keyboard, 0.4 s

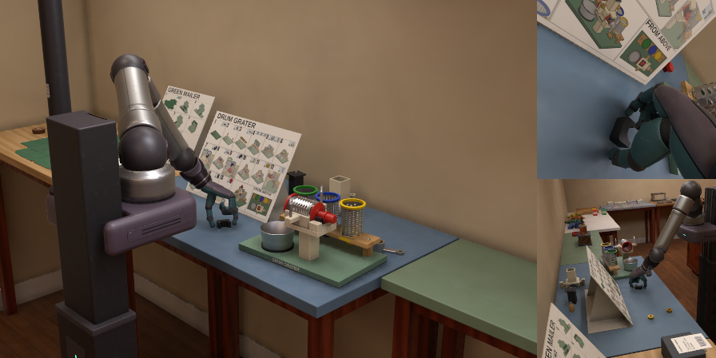R -139 864 2111, 8 96 -27, 96 0 29, 35, tips 15 12 124, 15 81 126, 6 43 74, -10 41 66, -21 39 60. Base. Camera 1759, 0 32 95, 100 0 0

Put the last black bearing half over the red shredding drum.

> a1 f1 w1 k12 l4
